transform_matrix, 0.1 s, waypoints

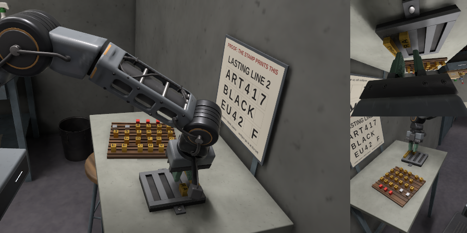R 603 44 924, -9 38 -92, -98 -21 1, 23. Camera 512 -533 1369, 9 89 -45, 99 -6 8
matrix: 0.193 -0.977 -0.093 0.603 -0.902 -0.214 0.375 0.044 -0.386 0.012 -0.922 0.924; gripper: 0.023

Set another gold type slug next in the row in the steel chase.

matrix: -0.088 -0.996 -0.010 0.604 -0.944 0.080 0.320 0.089 -0.318 0.038 -0.947 0.933
